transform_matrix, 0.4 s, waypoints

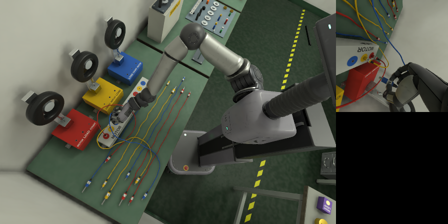R 619 -45 157, 88 -12 -47, 15 99 3, 3, tips 14 27 91, 16 47 92, 6 38 54, -8 36 48. Base. Camera 474 205 891, -15 -36 -92, -99 -2 17
matrix: -0.459 0.151 0.875 0.619 0.096 0.988 -0.120 -0.045 -0.883 0.028 -0.468 0.157; gripper: 0.003; thumb: 0.014 0.027 0.091; index: 0.016 0.047 0.092; middle: 0.006 0.038 0.054; ring: -0.008 0.036 0.048
base: 0.000 0.000 0.000

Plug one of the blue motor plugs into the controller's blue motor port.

matrix: -0.481 0.155 0.863 0.618 0.134 0.986 -0.103 -0.045 -0.866 0.066 -0.495 0.104; gripper: 0.000; thumb: 0.015 0.032 0.089; index: 0.017 0.043 0.089; ring: -0.008 0.035 0.048
